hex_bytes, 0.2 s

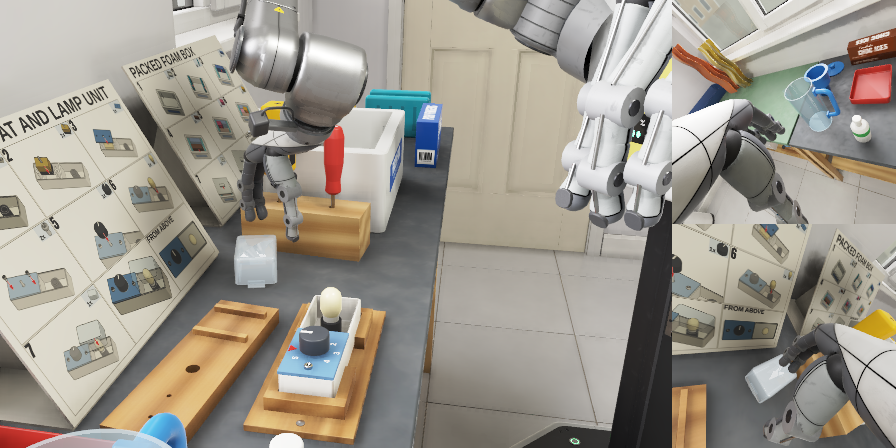R -84 334 835, 0 100 0, -56 -1 83, 71, tips 12 7 134, 26 95 135, 7 95 135, -11 44 71. L 169 103 334, 0 100 0, 82 0 57, 104, tips 9 10 133, 25 -112 135, 6 -113 135, -11 -113 131. Base. Camera 443, 0 38 93, 100 0 0

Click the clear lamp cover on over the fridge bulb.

7E78ED83B7F78074F35018008008008008008008008008008008008008058017FE800800800000800800800800800800800800800800800800800800800
